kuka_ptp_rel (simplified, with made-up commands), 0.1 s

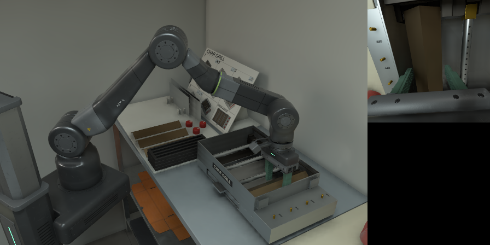R joints 60 55 56 -4 66 -28, 316 -606 951, -4 -6 -100, 50 86 -7, 65. Torso joints 485. Base. Camera -492 -814 1603, 72 49 -48, 55 -83 -2

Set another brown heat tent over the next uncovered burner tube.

PTP_REL {A1 -0.43, A2 -1.40, A3 0.40, A4 -0.73, A5 0.61, A6 0.63}
